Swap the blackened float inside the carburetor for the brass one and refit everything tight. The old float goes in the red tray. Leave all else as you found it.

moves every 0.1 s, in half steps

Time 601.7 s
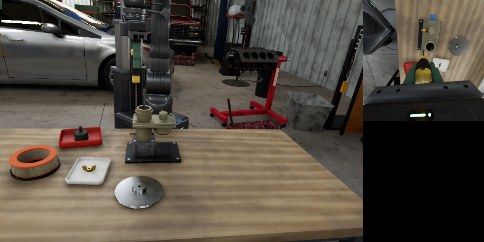C522 R470536444500600500532500405031e481464535

hold
hold
R501504502499548498500
R499504503499596498500
R500504504500616500500
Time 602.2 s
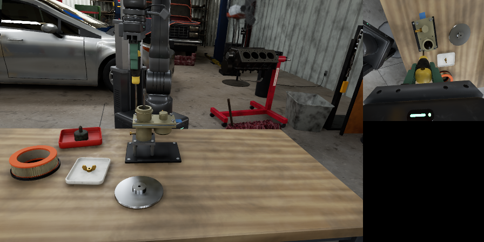C522 R469537444500600500490500401031e481464535

R502504504500618500500
R502504504500618500500
R502504504500616500500
R504504503500616500500
R504504503500618500500
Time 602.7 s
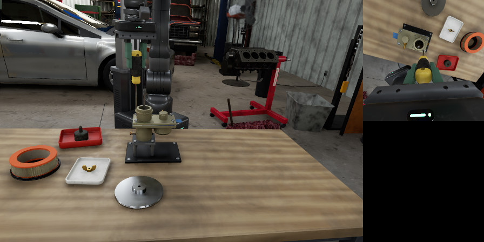C522 R470537445500600499413500452031e481463536

R504504503500618500500
R504504503500618500500
R504504503500618500500
R504504503502616499500
R504504500502616499500
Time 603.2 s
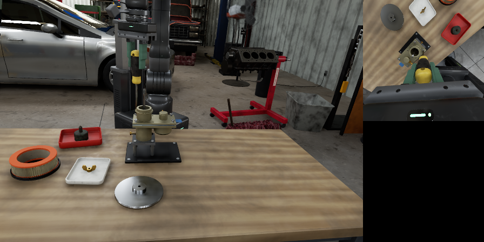C522 R470537445499600500422500562031e481463536

R504504500502618499500
R504504500499618498500
R504504500499618498500
R504504498499618498500
R504504498501618497500
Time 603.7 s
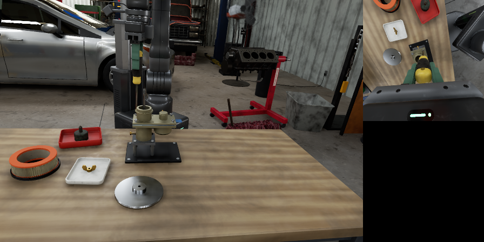C522 R471537445499600500518500598031e481463536

R502504499499618498500
R502504499499616498500
R502504499499616498500
R501502497499610498500
R502496499499570498500
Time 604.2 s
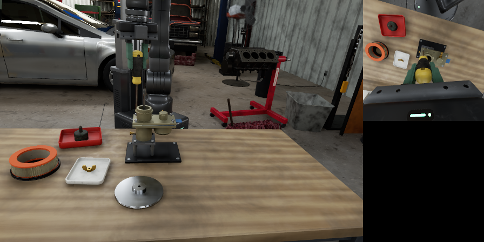C522 R471537444499600500593501538031e481464535

R502490499499520498500
R503488501499458498500
R502494504499412498500
R503498505500390500500
R503500505500386500500
